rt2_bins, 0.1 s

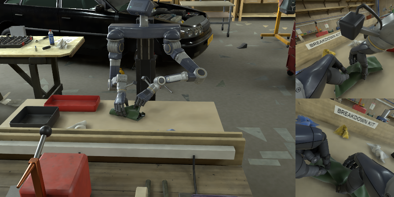R 495 -93 842, 14 28 -95, 96 -26 7, 59, tips 13 0 124, 21 73 125, 4 75 126, -13 74 122, -28 77 110. L 481 -30 881, 11 -47 -88, -86 41 -32, 0, tips 14 -40 125, 17 -52 126, 6 -45 63, -10 -43 56, -22 -42 51. Base. Camera 2179 155 1744, -90 -6 -43, -6 100 -1

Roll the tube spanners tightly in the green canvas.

0 128 128 128 128 128 128 107 128 128 128 128 128 128 128 128 128 128 128 128 128 128 128 127 128 127 128 126 128 255 128 128 128 128 128 128 128 128 128 128 128 128 128 128 128 128 128 128
